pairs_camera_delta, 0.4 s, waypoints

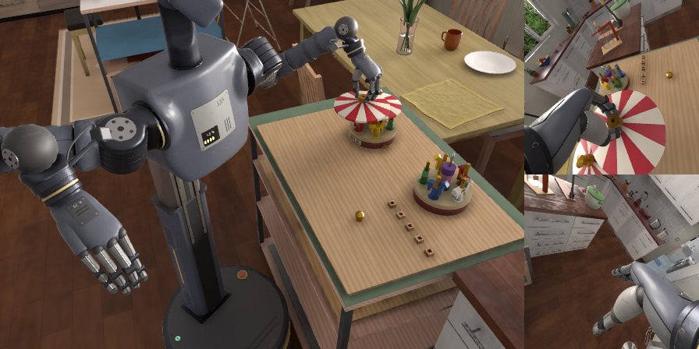R -241 141 720, 5 74 67, 76 40 -51, 96, tips 15 -12 123, 21 106 124, 4 106 125, -13 107 122, -28 104 102. L 330 -255 1409, -1 78 62, -76 -41 51, 21, tips 15 -26 125, 24 -62 126, 6 -63 125, -10 -43 56, -22 -42 51. Base. Camera 1903, -5 -74 -67

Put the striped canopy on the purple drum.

R: position x=+0 y=+0 z=+0 | L: position x=+109 y=+49 z=-86 rotation rx=-0.1 ry=-2.0 rz=-2.2 grip=-15 thumb thumb_x=+3 thumb_y=-25 thumb_z=-8 index index_x=-3 index_y=+14 index_z=-5 middle middle_x=-1 middle_y=+11 middle_z=-5 ring ring_x=+0 ring_y=+0 ring_z=+0 little little_x=+0 little_y=+0 little_z=+0 | base forward=+0 left=+0 turn_left=+0.0
